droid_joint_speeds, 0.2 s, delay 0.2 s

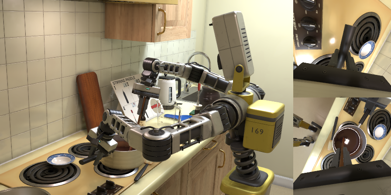R joints 106 -6 -81 71 -77 86 -56, 411 157 240, 4 26 -96, 69 69 22, 9. L joints 67 80 -68 109 -108 71 122, 465 402 93, 41 4 -91, 91 2 42, 23. Torso joints 466. Base. Camera -375 1341 673, 52 -81 -25, -83 -55 4

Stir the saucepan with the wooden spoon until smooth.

[0.02, 0.03, -0.09, -0.20, -0.13, -0.01, -0.21, 1.00, 0.00, 0.00, 0.00, 0.00, 0.00, 0.00, 0.00, 0.84, 0.000, 0.000, 0.000, 0.00]
